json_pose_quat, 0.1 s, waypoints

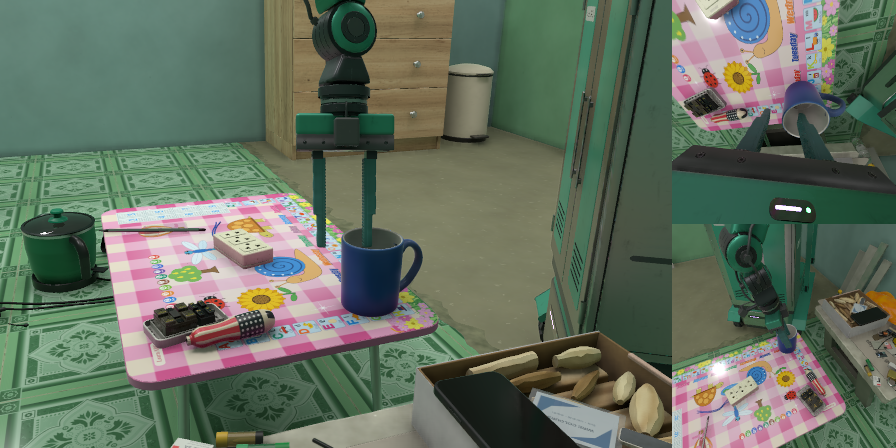R 676 228 392, -9 27 -96, -96 -30 1, 51. Camera 522 986 700, 20 -92 -35, -97 -22 3
{"arm": {"position": [0.676, 0.228, 0.392], "rotation": [0.084, -0.796, 0.588, 0.118], "gripper": 0.051}}

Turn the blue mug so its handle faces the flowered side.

{"arm": {"position": [0.677, 0.223, 0.407], "rotation": [0.088, -0.793, 0.591, 0.120]}}
